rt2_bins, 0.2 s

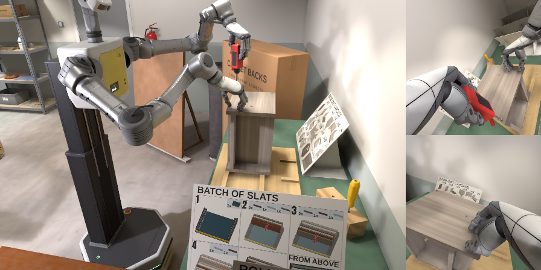R 682 -70 1076, 4 36 -93, 100 -2 3, 24, tips 15 31 134, 24 70 136, 7 71 135, -11 72 131. L 676 144 1228, 5 -1 -100, -84 55 -5, 35, tips 12 -11 136, 25 -62 136, 6 -63 138, -12 -51 131. Base. Camera 807 -1200 1509, -20 87 -45, 98 21 -3

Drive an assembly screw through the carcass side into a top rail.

0 128 128 128 128 128 128 197 128 128 128 128 128 128 128 128 128 128 128 128 128 128 128 128 128 128 204 128 128 128 128 128 128 128 128 128 128 128 128 128 128 128
